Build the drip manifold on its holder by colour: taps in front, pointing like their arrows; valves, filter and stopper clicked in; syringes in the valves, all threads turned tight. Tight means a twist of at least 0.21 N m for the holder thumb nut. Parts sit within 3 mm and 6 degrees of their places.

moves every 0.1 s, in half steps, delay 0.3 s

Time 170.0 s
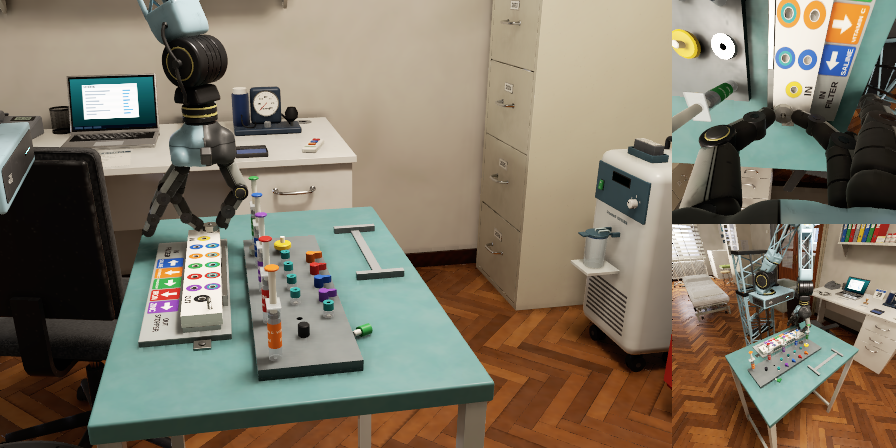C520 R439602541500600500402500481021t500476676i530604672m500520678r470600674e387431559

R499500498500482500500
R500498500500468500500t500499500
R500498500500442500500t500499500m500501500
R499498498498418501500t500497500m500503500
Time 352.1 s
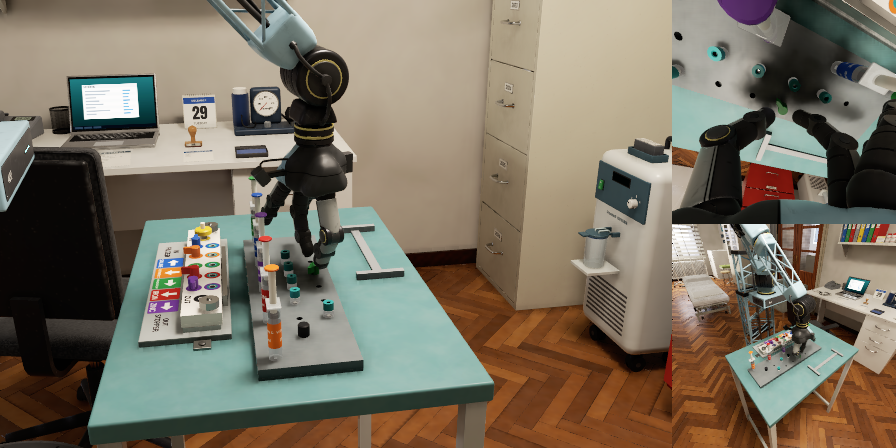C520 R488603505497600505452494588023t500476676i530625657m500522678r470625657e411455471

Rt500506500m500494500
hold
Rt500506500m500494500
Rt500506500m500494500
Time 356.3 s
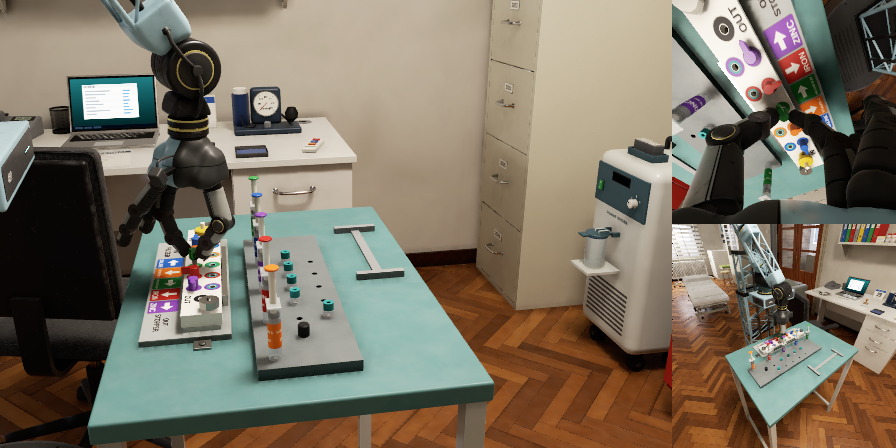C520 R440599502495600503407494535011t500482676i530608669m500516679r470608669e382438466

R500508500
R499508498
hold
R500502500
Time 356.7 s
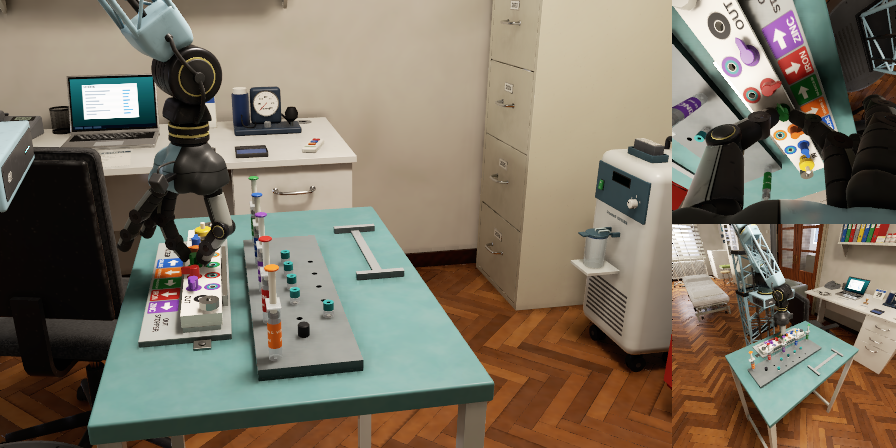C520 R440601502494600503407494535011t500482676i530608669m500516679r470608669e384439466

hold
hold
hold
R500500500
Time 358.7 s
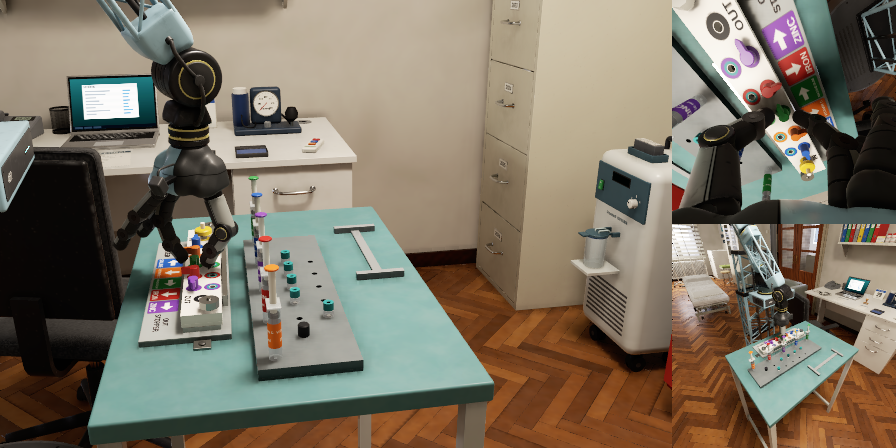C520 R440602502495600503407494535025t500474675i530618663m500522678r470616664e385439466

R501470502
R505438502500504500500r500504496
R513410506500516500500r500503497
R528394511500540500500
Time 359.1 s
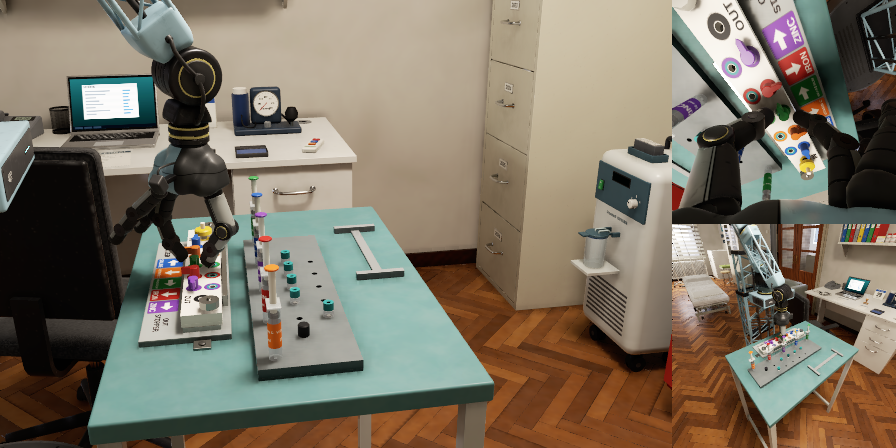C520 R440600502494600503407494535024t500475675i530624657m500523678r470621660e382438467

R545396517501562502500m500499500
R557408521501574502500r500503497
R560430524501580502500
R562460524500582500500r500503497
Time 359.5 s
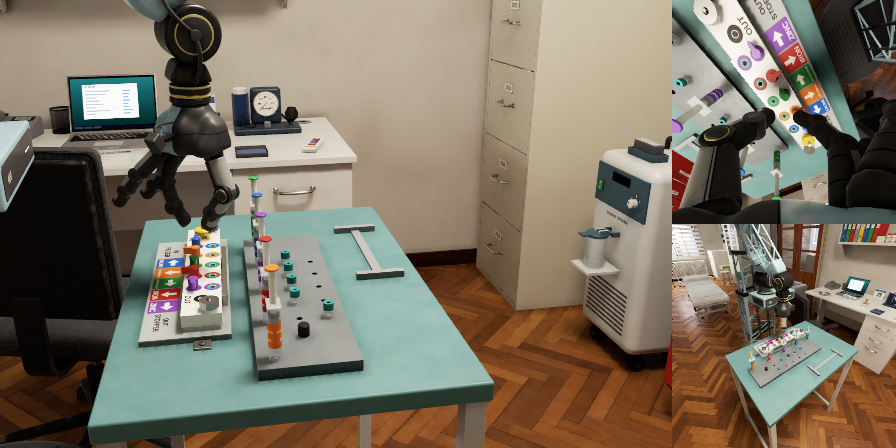C520 R443584503495600503412494548024t500476675i530624657m500523678r470620661e372431473

R562486524500582500500r500506495
R562504522502582499500
R560518522502582499500r500505496
R557540521500578500500r500503497
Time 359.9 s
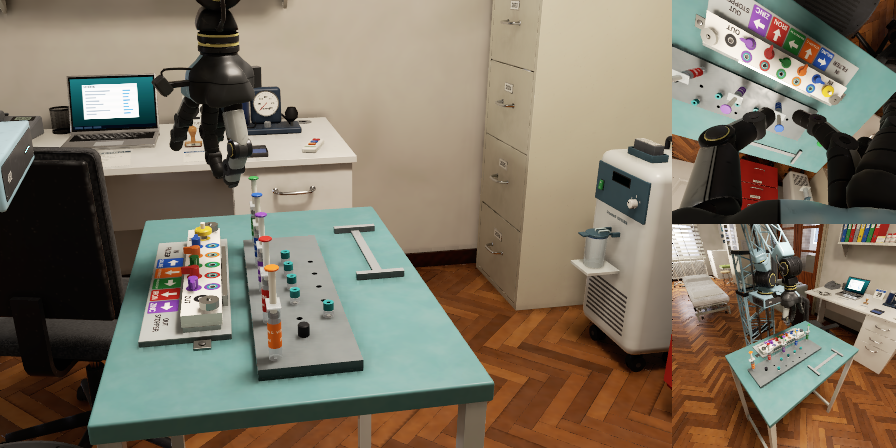C520 R457569508498600505459494591023t500476675i530624657m500522678r470618663e374426486

R555562520500572500500e574530511
R544586515499558498500e581540504
R531602510499542498500
R517602506499524498500
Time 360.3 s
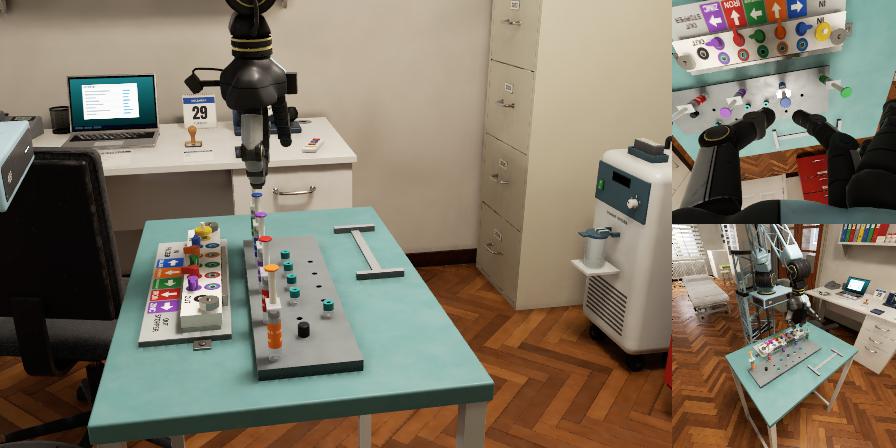C520 R468573512500600506511494599023t500476675i530624657m500522678r470623658e383428489

R505588502
R498560501
R497532499
R500512500
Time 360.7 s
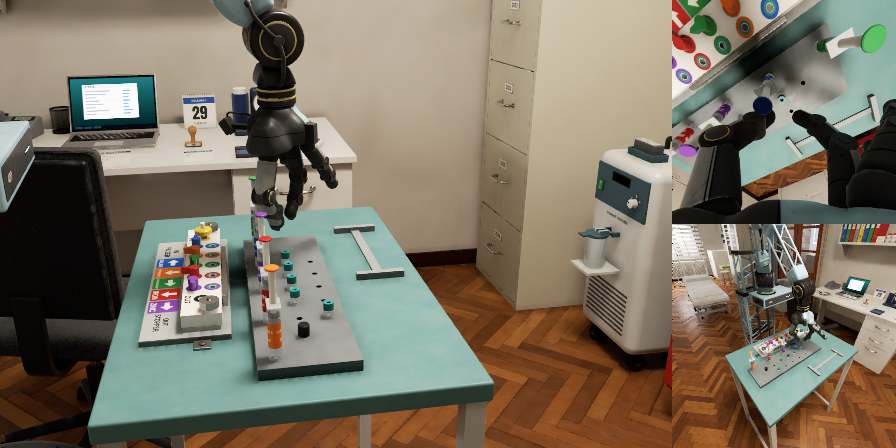C520 R476595515501600506544494590023t500476675i530624657m500522678r470625657e403440490

hold
hold
hold
hold
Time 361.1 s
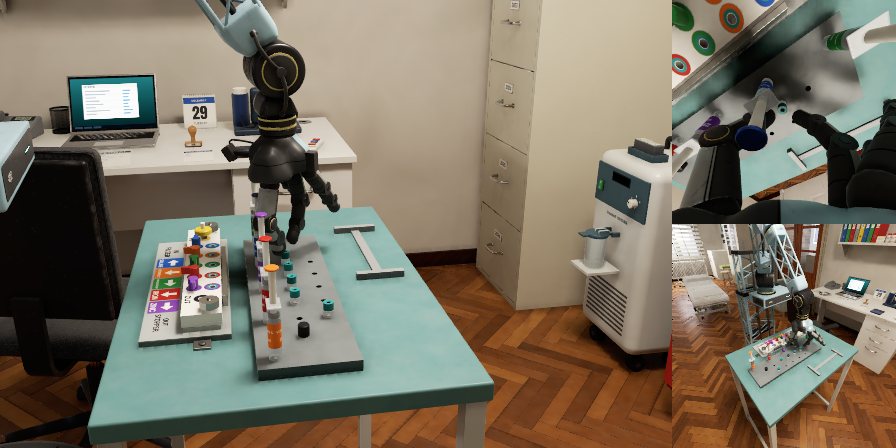C520 R475601515502600505543494590023t500476675i530624657m500522678r470625657e406441489

R497504499
R497510499
R497516499
R497522499
R498520501
R500516500m500499500
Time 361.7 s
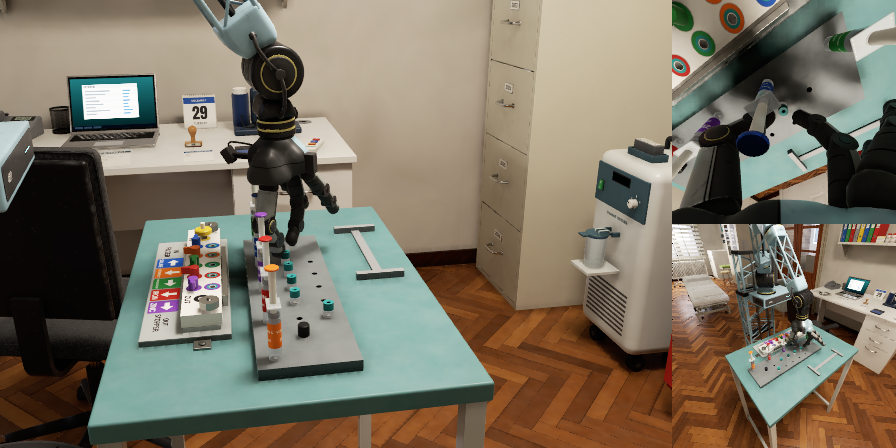C520 R475603515502600505543494590023t500476675i530624657m500522678r470625657e407442489

Rt500504500m500495500
hold
Rm500495500
R498500501t500504500m500495500
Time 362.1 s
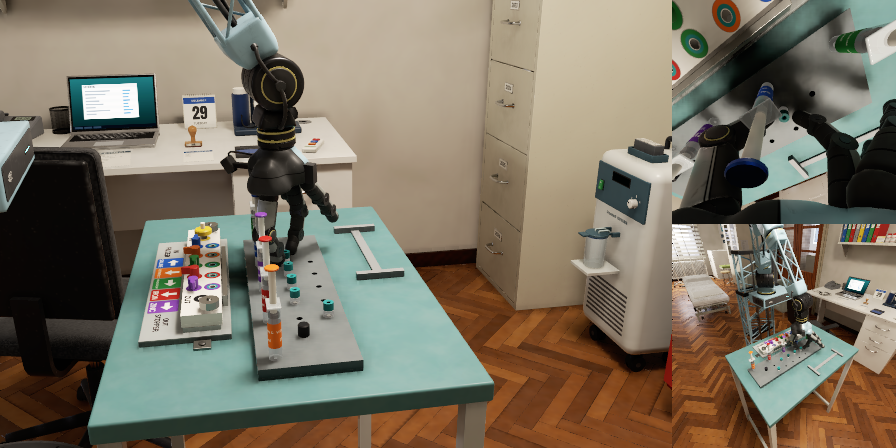C520 R475606515502600505543494590022t500476675i530624657m500522678r470625657e409444489

Rt500504500m500495500
Rm500499500
Rt500501499i500499501m500496498r500499501
Rt500501499i500495505m500494497r500493506
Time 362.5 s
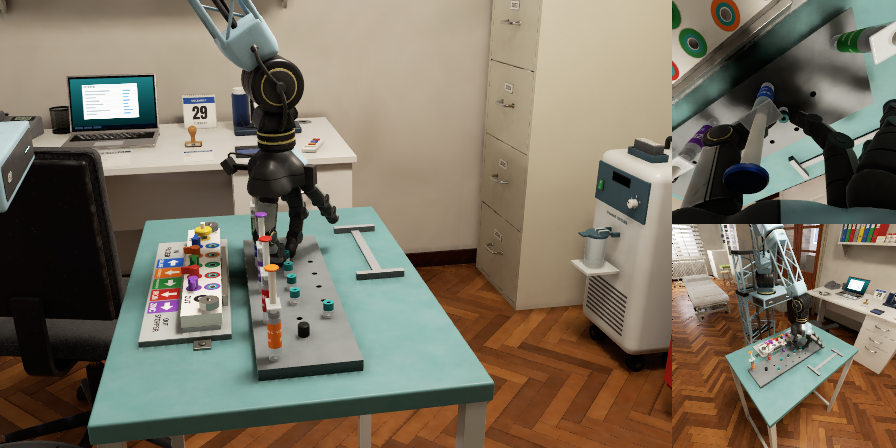C520 R475606515502600505543494590013t500480675i530624657m500516678r470625657e409444489

R500492500t500502499i500493506m500492497
R500478500t500503499i500493506m500494498r500492506
R500450500i500494505m500495499r500492506
R500424500t500504499i500494505r500492505
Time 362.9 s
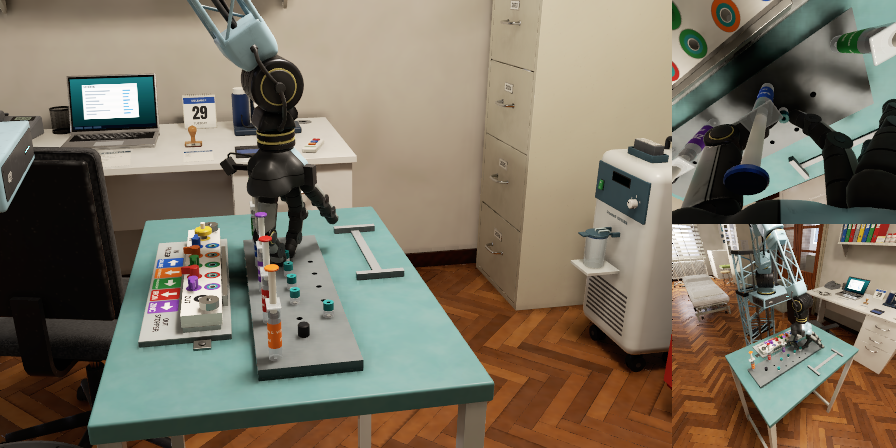C520 R475606515502600505543494590011t500480675i530622659m500515678r470621660e408444489

R500406500i500496503r500493505
R498400501i500499500
R498400501
R496406501
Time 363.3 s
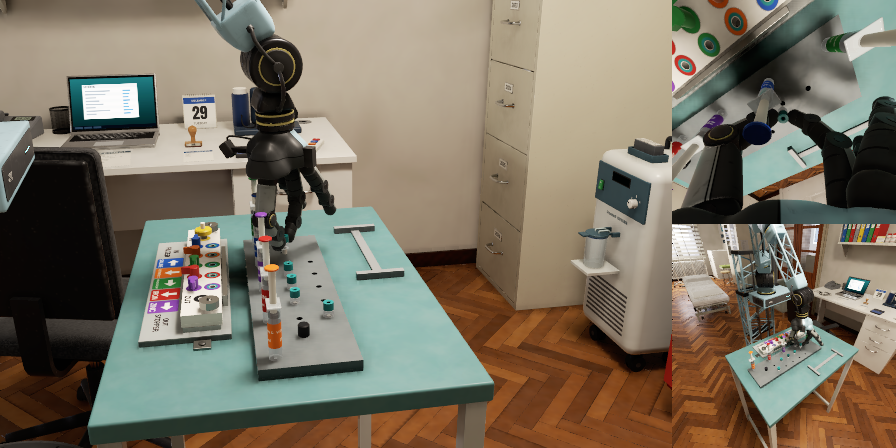C520 R475597515503600505543494590011t500481675i530616665m500514678r470613666e402439490

R483424506500496500500
R462448512501490502500e447472511
R430476520501484502500e441472514
R405500527501478502500
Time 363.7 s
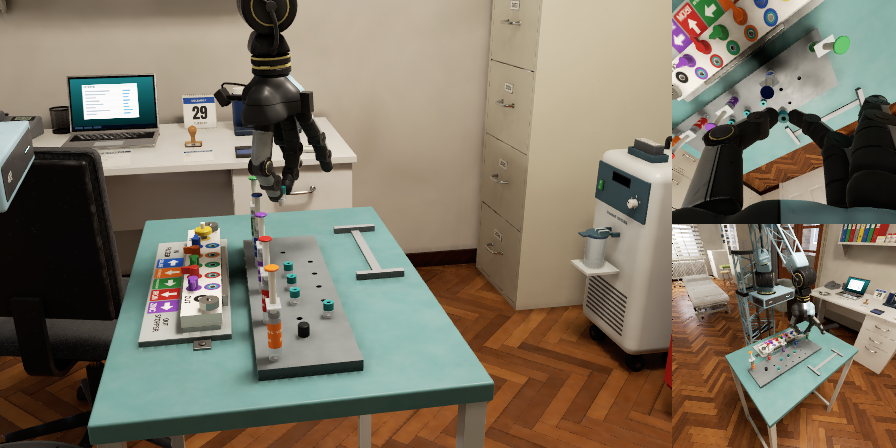C520 R474576515503600505543494590010t500481675i530609669m500515678r470609669e388430493

R392528530500474500500
R398550530500476500500
R422574521501482502500
R452590514501488502500
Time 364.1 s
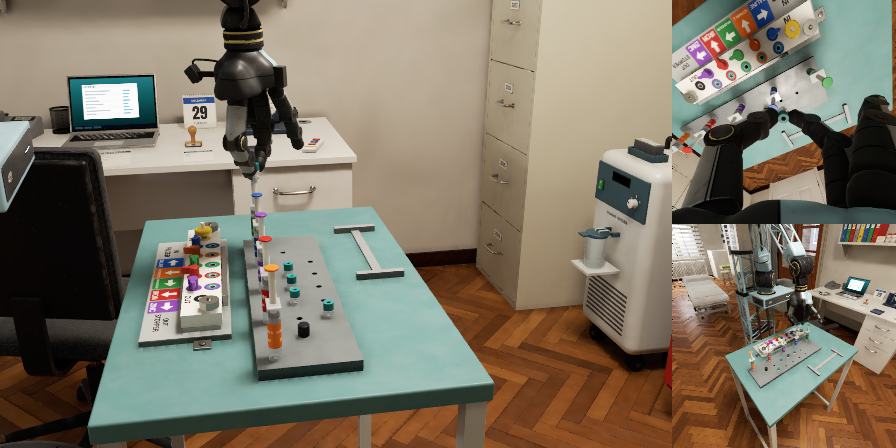C520 R461570519502600505532494594010t500481675i530609669m500515678r470608669e376423497

R477590507
R493576503
R498550501
R502526499
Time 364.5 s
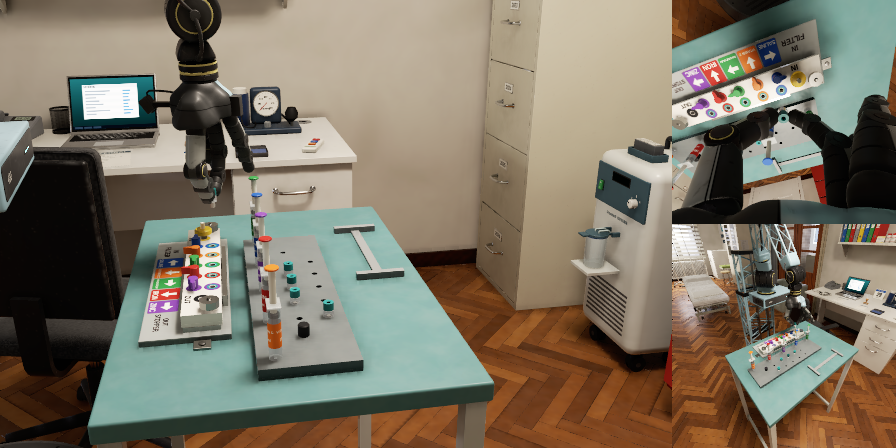C520 R443587524501600506518494598010t500481675i530609669m500515678r470608669e380425497

hold
hold
R500500500
hold
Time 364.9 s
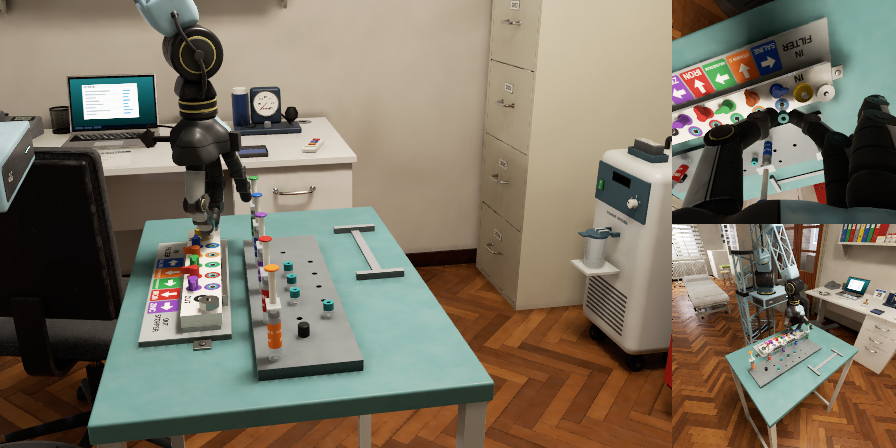C520 R443596524501600506518494598010t500481675i530609669m500515678r470608669e387428496

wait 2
R498504501
R498508501501500502500
R500510500
R502510499
R502510499
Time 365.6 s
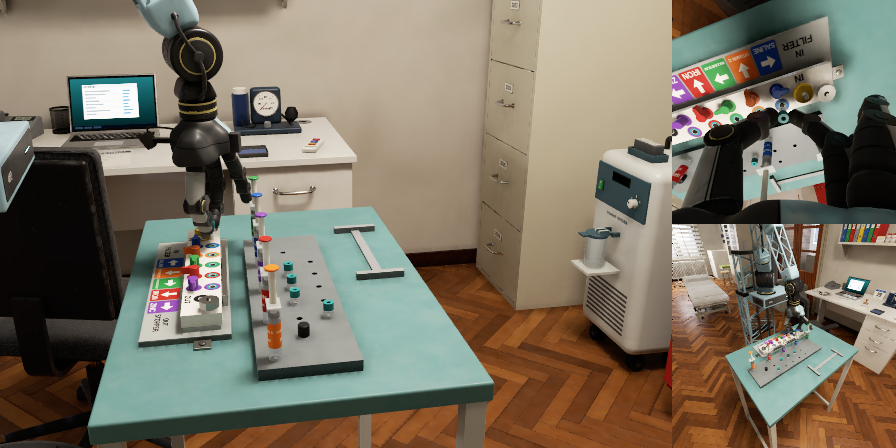C520 R443596524501600506518494598010t500481675i530609669m500515678r470608669e387428496

R502510499
R502508499
R500506500
hold
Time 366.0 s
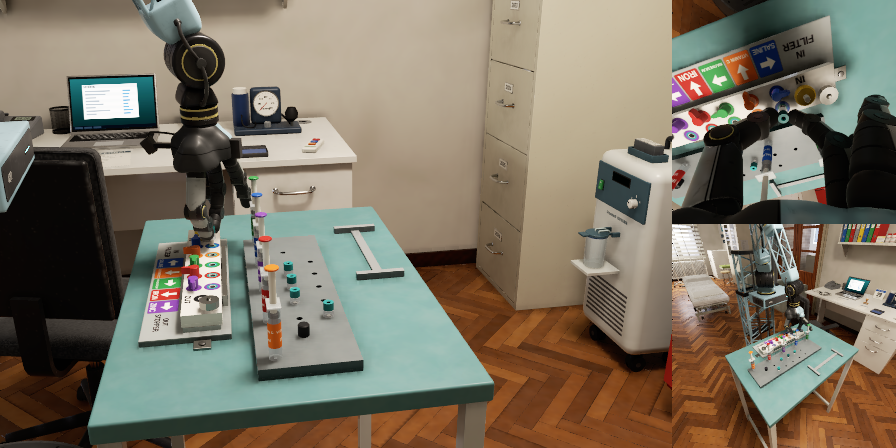C520 R443599524500600506518494598010t500481675i530609669m500515678r470608669e390430495

hold
hold
R500508500t500510497i500507495m500483493r500501499
R500514500t500520491i500506495m500468483r500499500
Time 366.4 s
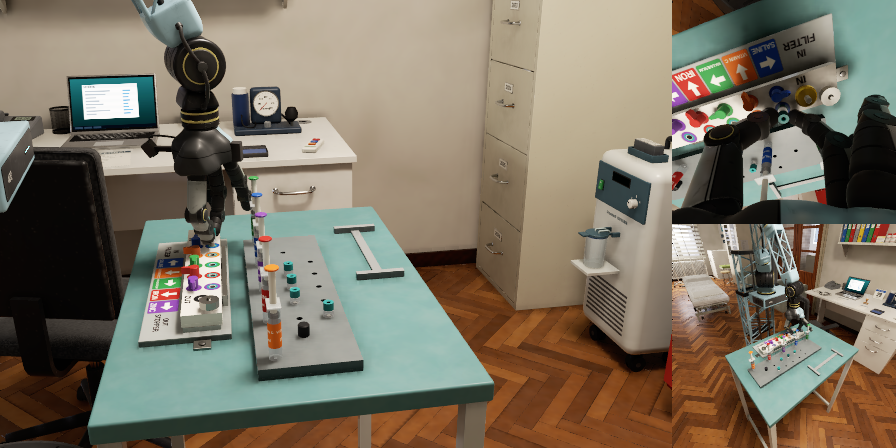C520 R443600524500600506518494598010t500481675i530609669m500515678r470608669e391430495

R499516498t500530484i500503498m500454470r500496502
R497518499t500530484i500499501r500492505
R497520499i500498501r500492504
R497522499r500492504
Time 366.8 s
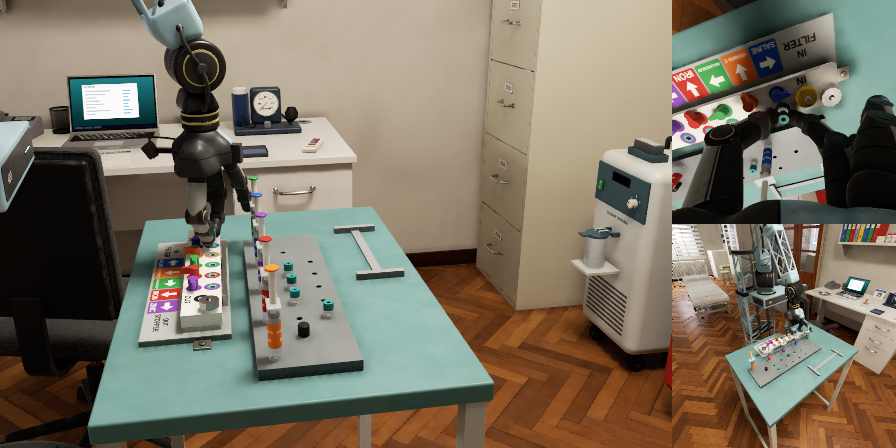C520 R443601524500600506519494598008t500482675i530612667m500514678r470608669e391431495

R499522498i500498501m500454470r500494503
R499524498i500495503r500496502
R499524498i500494504
hold
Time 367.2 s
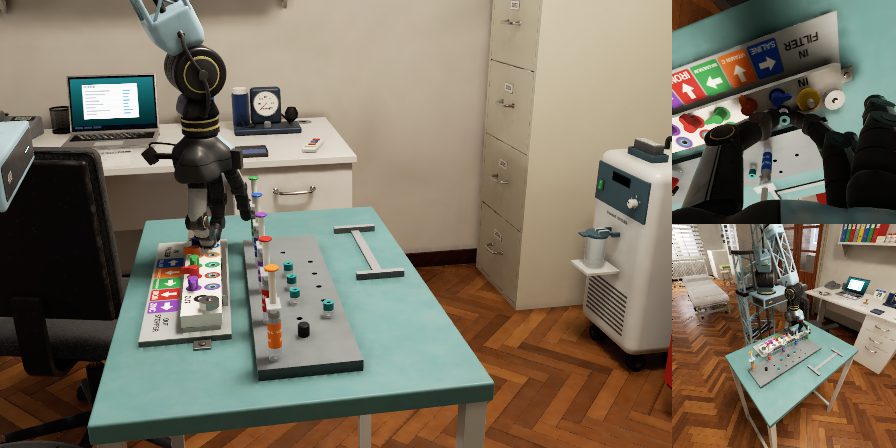C520 R443603523500600506518494598006t500484674i530609669m500514677r470599674e393432495

hold
R498506501
R498492501t500521490m500463480
R497492499t500508497m500487495
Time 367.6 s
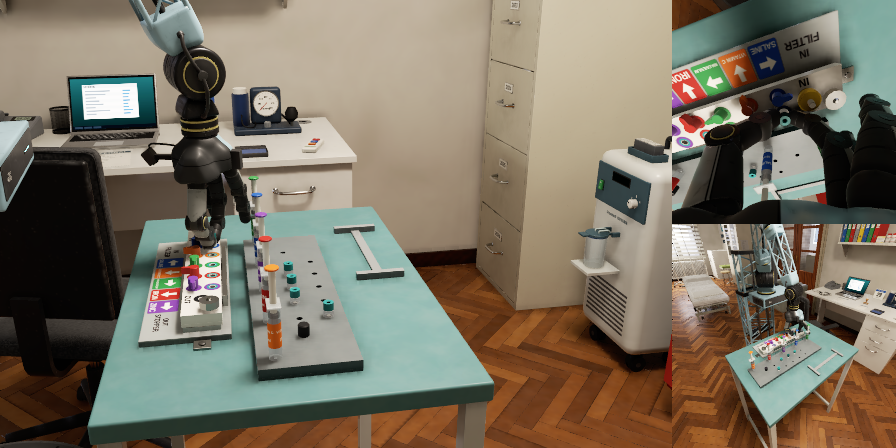C520 R443603523501600506518494598006t500485673i530604673m500514677r470596676e394432496

Rt500501499i500501500m500499500
R499494498t500500499m500500499
Rt500500499m500500499
Rt500500499i500501499m500499499
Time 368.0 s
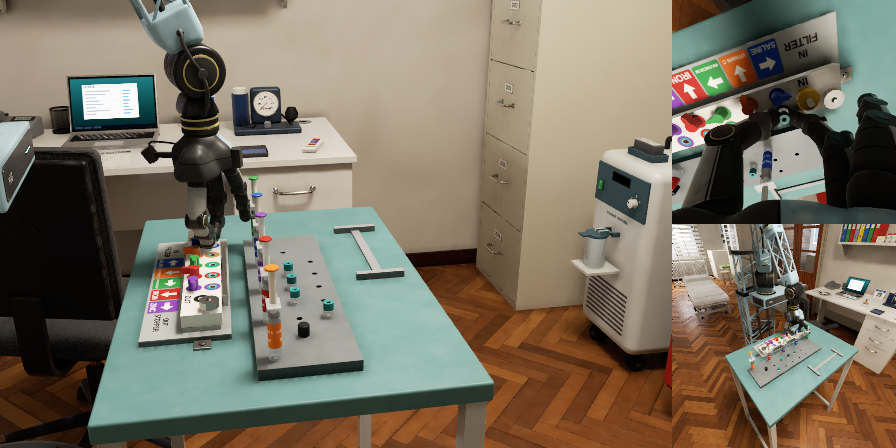C520 R443602523500600506519494598007t500484674i530603673m500514678r470596676e392432495

Rt500498499i500501499m500501499
Rt500497500
Rt500497500m500501499
Rt500499500i500502499
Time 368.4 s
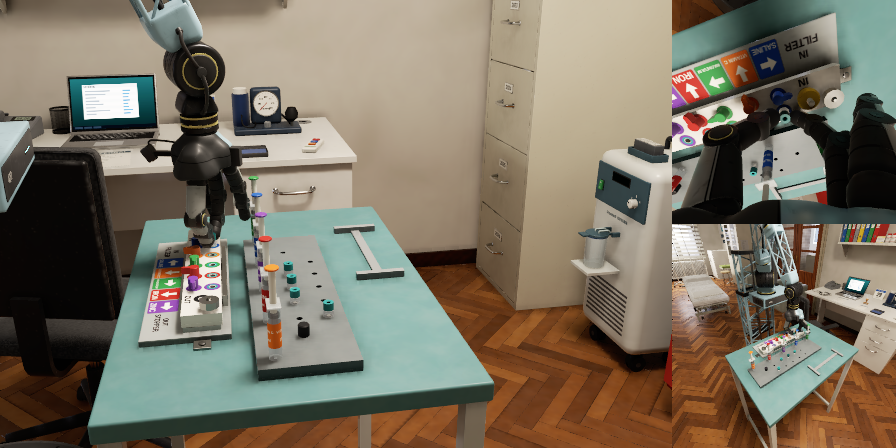C520 R443601523500600506518494598012t500482674i530602674m500517678r470596676e392431495

hold
R500490500t500501500i500503498
R500476500i500505497m500501500r500504498
R500446500t500498501i500515490m500503501r500515492
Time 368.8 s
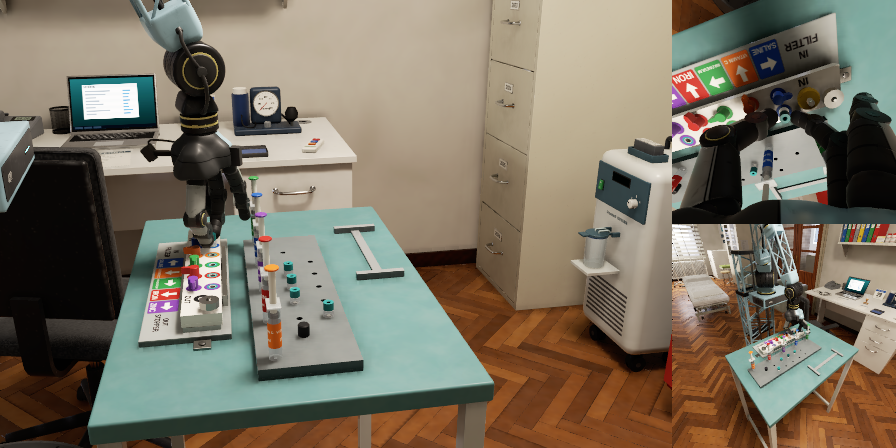C520 R443601523500600506518494598016t500480673i530599676m500519677r470596676e392431495

R503420497500502500500t500496502r500520488
R511402479500510500500i500519486m500503501r500519488
R524400457501522502500t500497501i500512491r500514490e421468506
R542420429501536502500t500498501i500508493r500510493
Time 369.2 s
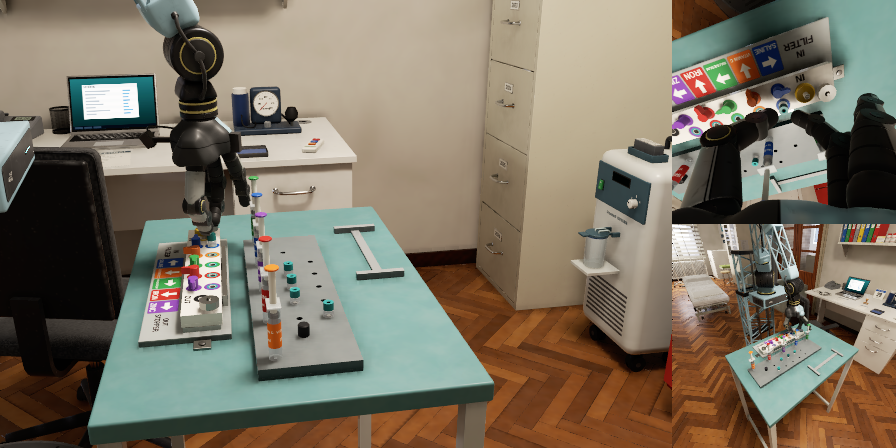C520 R443591523501600506519494598018t500479674i530610669m500521678r470608669e382426496

R556444404501546502500i500505495r500506495
R564472393500552500500i500504496
R566490390500554500500r500501499
R566500390500554500500r500502498
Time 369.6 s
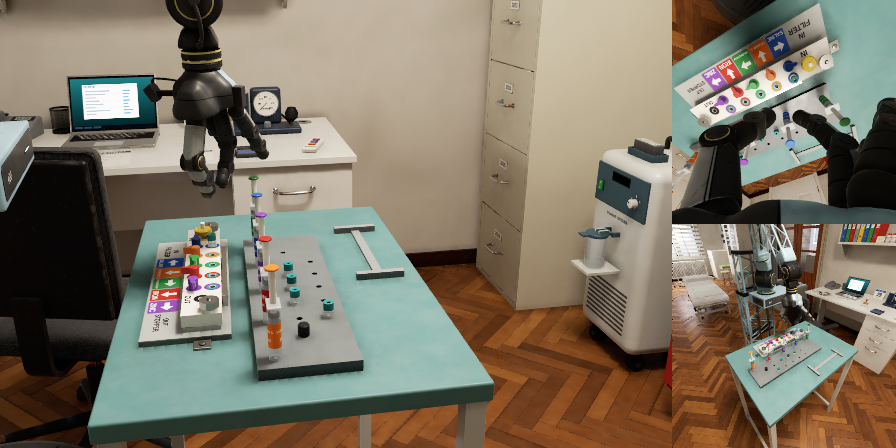C520 R451574509502600506541494591023t500476676i530621660m500522678r470624658e370422497

R564502391499554498500
R564502391497554499500
R564500393497554499500r500503497e539530462
R566504392497554499500
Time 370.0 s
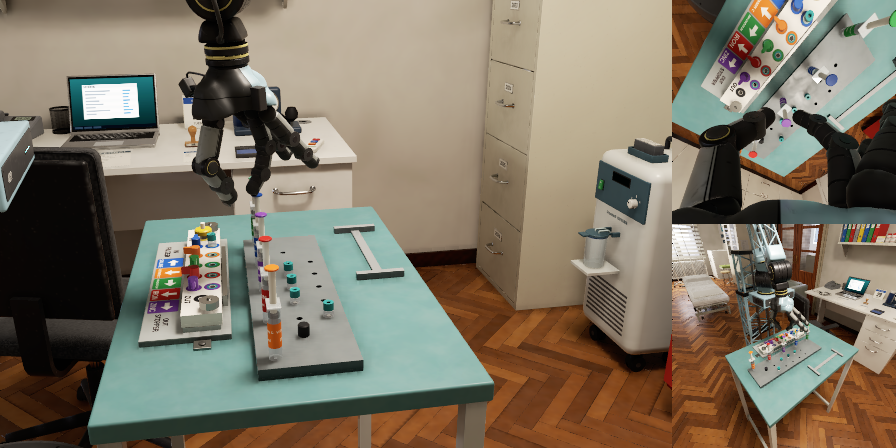C520 R464572489503600506570494571023t500476676i530624657m500522678r470623659e375425491

R563510393497552499500
R555532407497546499500
R545556426497538499500
R527582453497524499500
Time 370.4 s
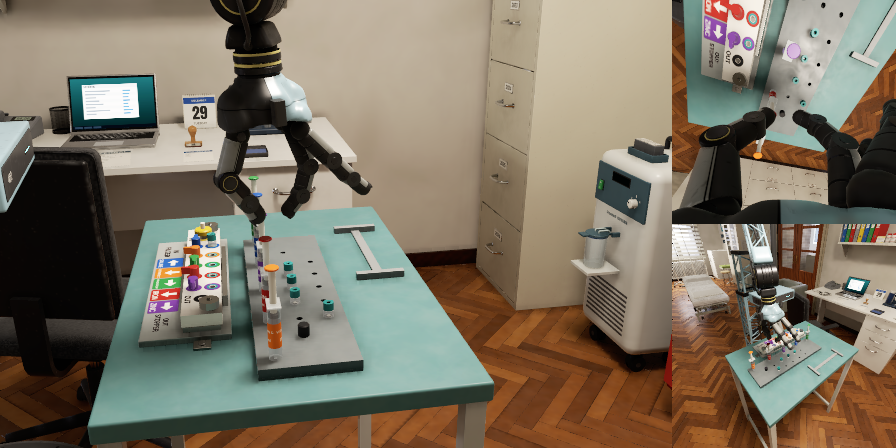C520 R477573466505600503592494539023t500476676i530624657m500522678r470622659e383431483

R513598482
R504598499499502498500
R500586500
R498558501
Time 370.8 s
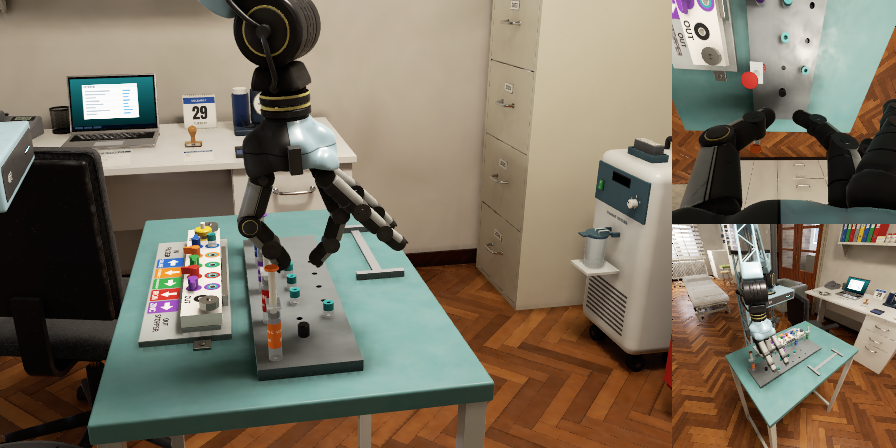C520 R485588453505600501598495517023t500476676i530624657m500522678r470622659e398443474

R499530503
hold
R500502500
hold
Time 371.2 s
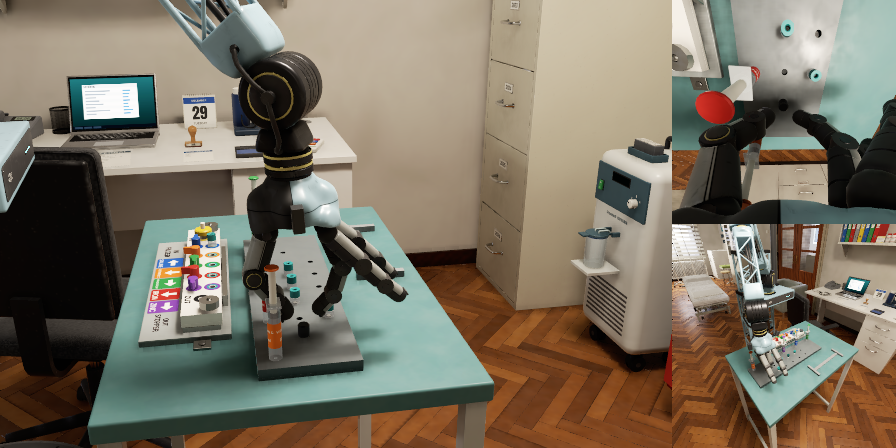C520 R485601453506600502598494516023t500476676i530624657m500522678r470622659e403448471

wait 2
R498504501
R499510503498500501500
R499516503
R501520504
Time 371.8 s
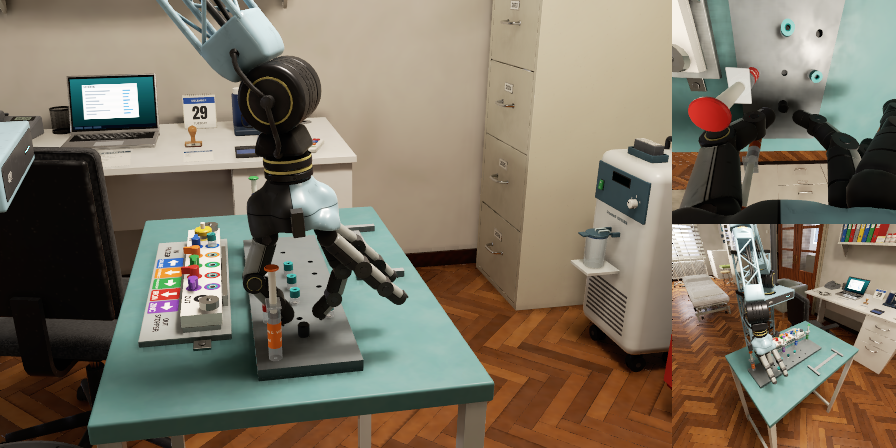C520 R485602453506600501598494516023t500476676i530624657m500522678r470622659e404449471

R501520502
R500516500t500502500m500498500r500503497
Rt500505500m500495500
R500502500
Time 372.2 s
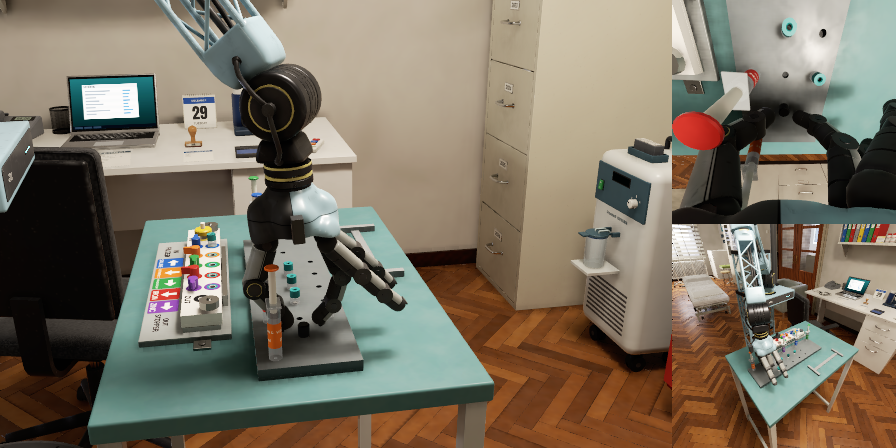C520 R485605453506600500598494516023t500476676i530624657m500522678r470622659e406450471

R500500500t500505500m500495500r500503497
Rt500505500m500495500
Rt500501500m500499500
Rt500502499i500498502m500495498r500502498
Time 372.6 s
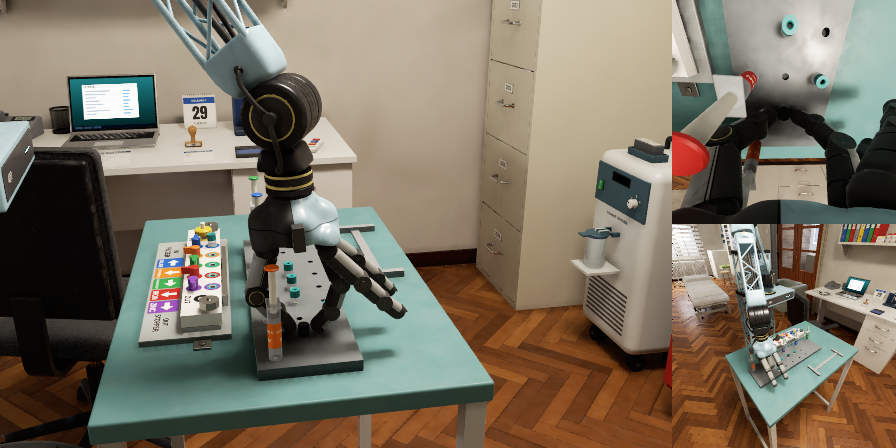C520 R485607453506600501598494517016t500479676i530624657m500519678r470622660e407451471

Ri500495505r500499501
Rt500504499i500493506m500493498r500497502
R500492500i500492506m500494498r500497502
R500478500r500497502
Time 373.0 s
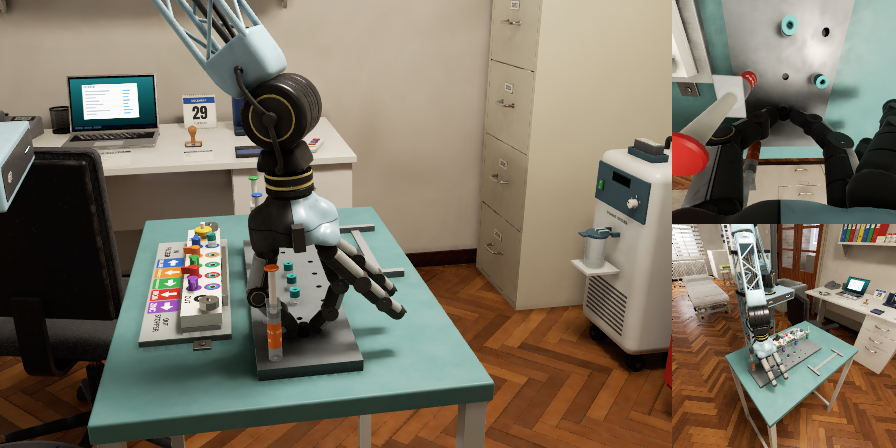C520 R485607453506600500598494516013t500481676i530624658m500517678r470620661e407451471

R498448501i500493505r500494504e472474504
R496422501500504500500i500493505r500493505
R489404506500516500500
R481400511500534500500r500495503
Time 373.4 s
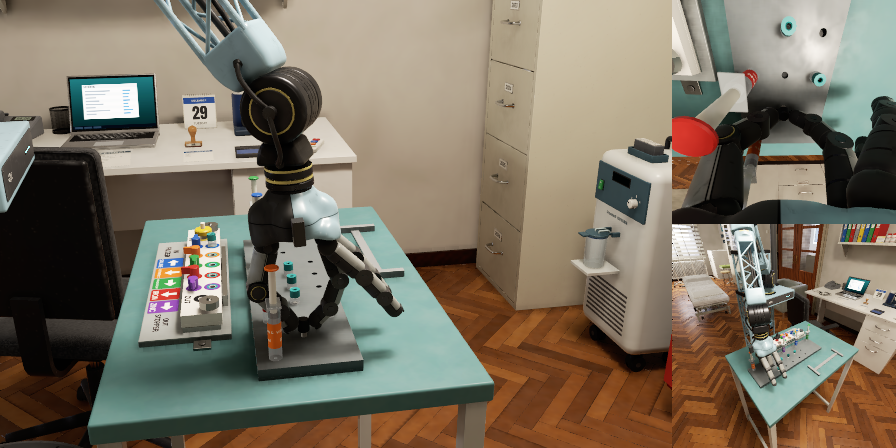C520 R485602453506600500598494516012t500481676i530614665m500516678r470615664e404449472

R468400518502554499500
R458404520502568499500
R455424523501574502500
R458450524501576502500
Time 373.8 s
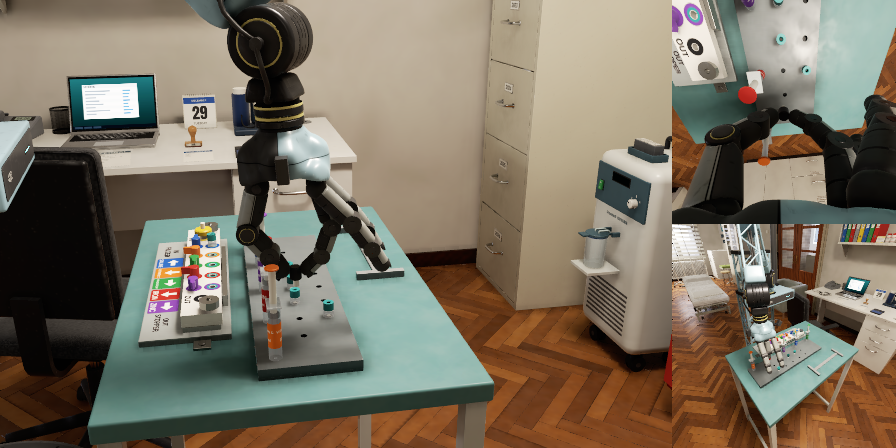C520 R482584455506600499600494499012t500481676i530609669m500516678r470609669e396440478

R457476522501576502500
R455492521501576502500
R457500522500576500500
R457502522500576500500e482486532
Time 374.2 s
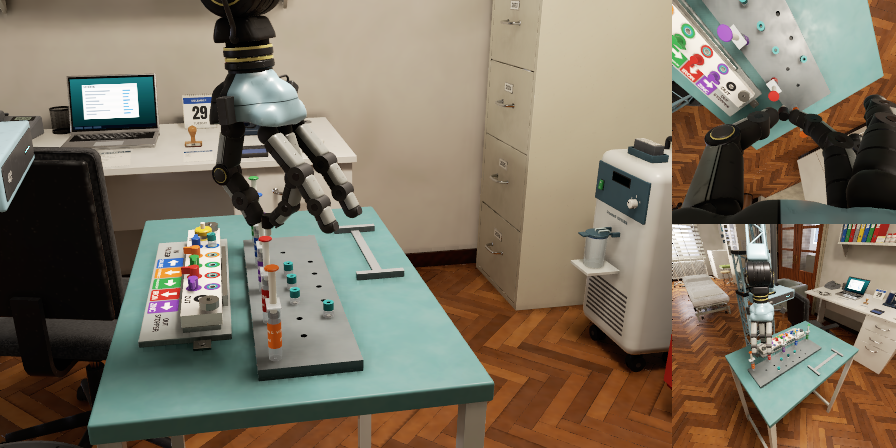C520 R473570459506600496584493447012t500481676i530609669m500516678r470608669e386429493

R455502523501576502500
R455508523501576502500
R457526522500576500500
R457550522500576500500
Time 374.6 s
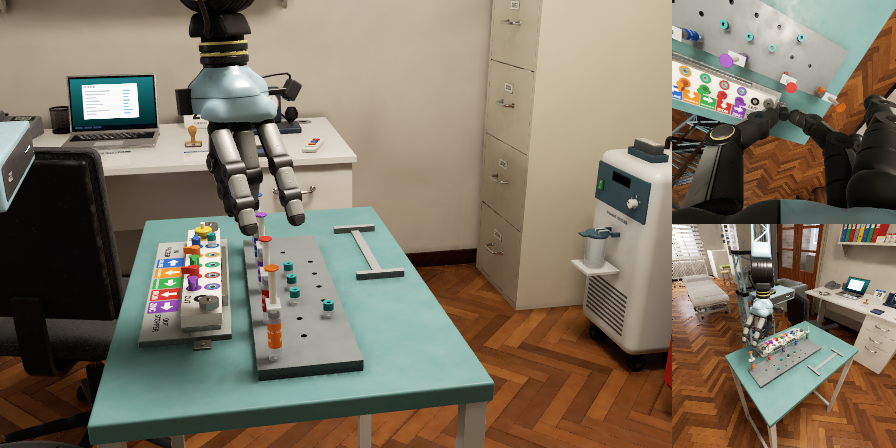C520 R463570464503600494543493410012t500481676i530609669m500516678r470608669e382425501

R456574521500576500500
R458590520501572502500
R466590517500560500500
R477578513500542500500
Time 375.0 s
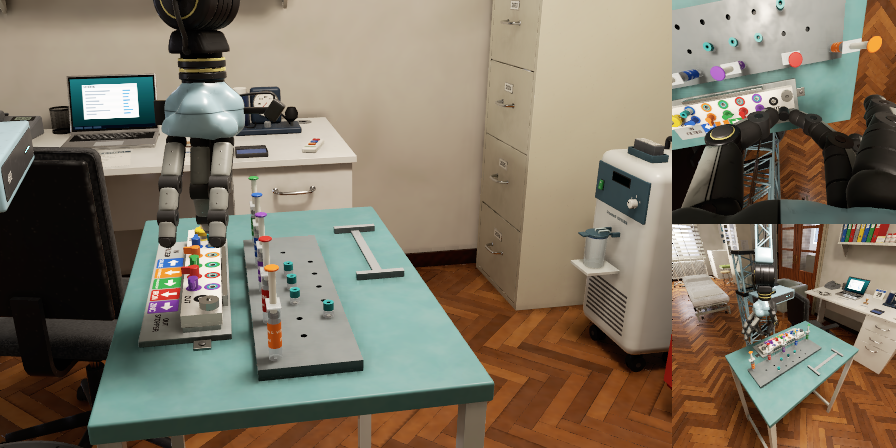C520 R453579469499600494481494402012t500481676i530609669m500516678r470608669e384425508

R488550507500522500500
R494526502500508500500
R498508501
R500502500
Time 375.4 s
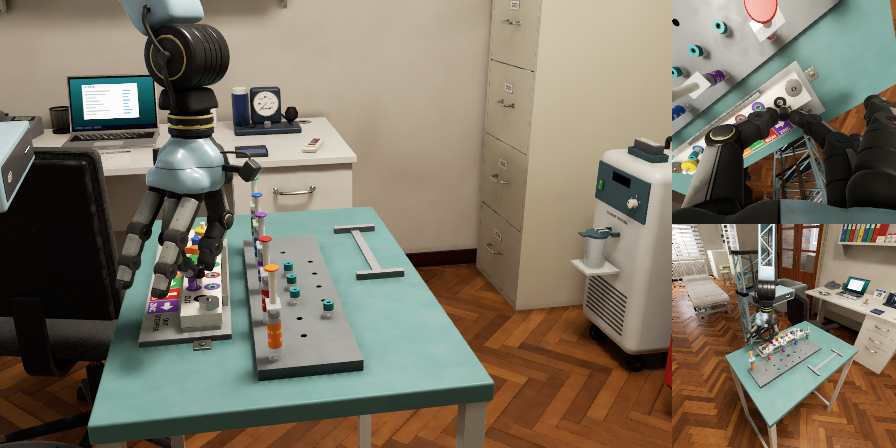C520 R447594472497600495451494413012t500481676i530609669m500516678r470608669e393429508

hold
hold
hold
R503502501502500499500
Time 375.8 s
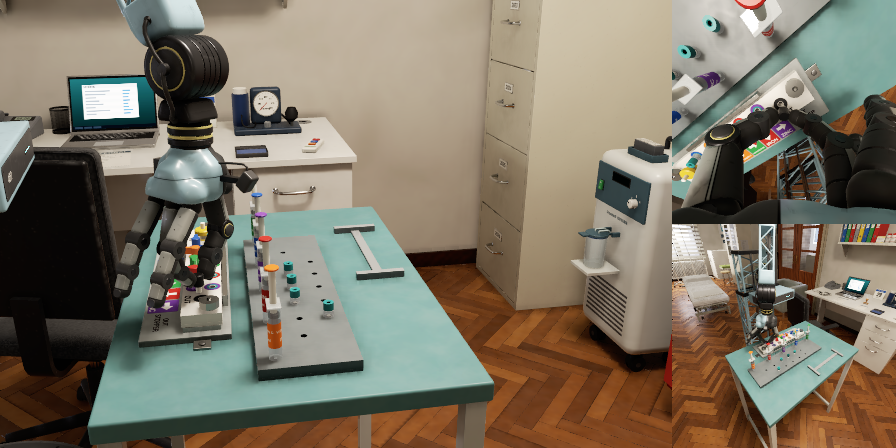C520 R447596472497600495449494414012t500481676i530609669m500516678r470608669e395430508

R506508504504500500500
R505512502504500500500
R503512501e507506485
R496512501
R496510501
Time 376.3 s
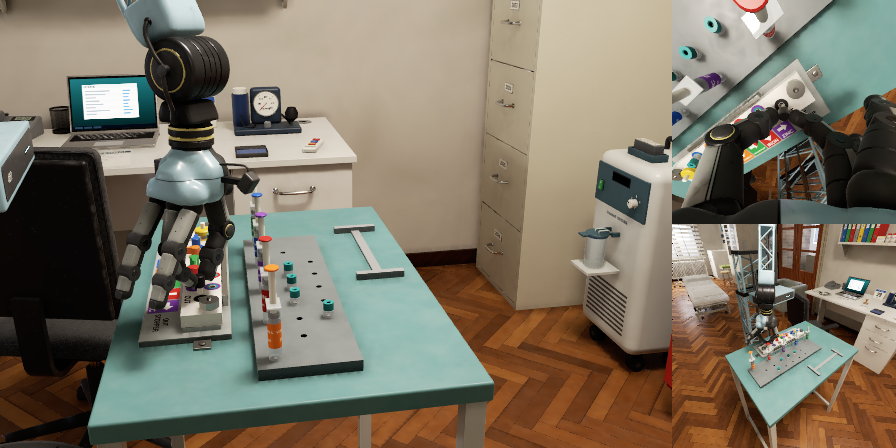C520 R448597472497600496449495414012t500481676i530609669m500516678r470608669e396431507

R499508503
R500506500
hold
hold
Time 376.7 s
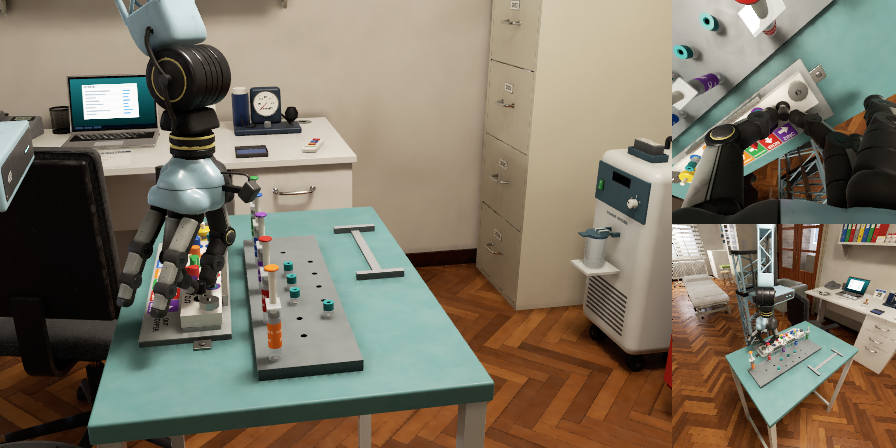C520 R448600473497600497449496414012t500481676i530609669m500516678r470608669e398432505

hold
R501506502t500513495i500501499m500483493r500502499
R501512502t500524488i500499500m500466482r500501500
R500516500t500535480i500496502m500451467r500496502
